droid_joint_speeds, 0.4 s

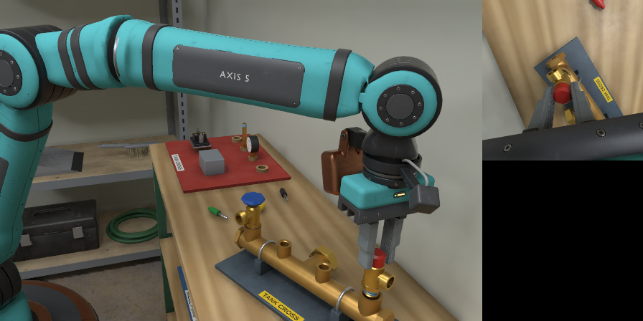R joints 26 25 70 0 85 -130, 816 -375 152, 0 0 -100, -97 -24 0, 24. Camera 581 -829 494, 10 92 -39, 99 -11 0

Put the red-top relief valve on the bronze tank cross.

[0.00, 0.00, 0.02, 0.00, -0.02, 0.00, 0.88]
